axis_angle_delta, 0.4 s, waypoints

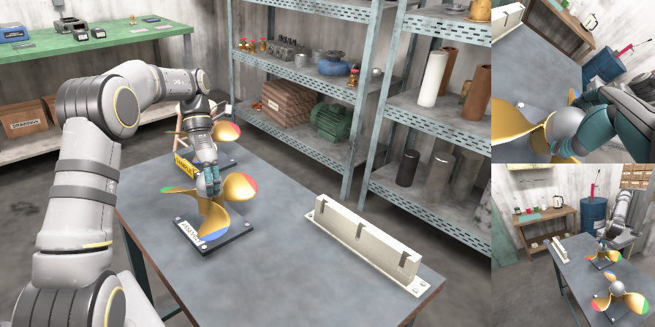R 396 223 129, 1 0 -100, -42 -91 0, 53, tips 14 5 105, 19 70 106, 4 72 105. Base. Camera 64 -340 589, 51 67 -53, 79 -61 -1

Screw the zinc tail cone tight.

position: -0.1 0.0 0.0; rotation: 0.01 0.23 -0.97 1.8; gripper: 6.5; thumb: 0.0 -0.8 0.0; index: -0.1 0.8 0.0; middle: 0.0 0.9 0.0
base: 0.0 0.0 0.0
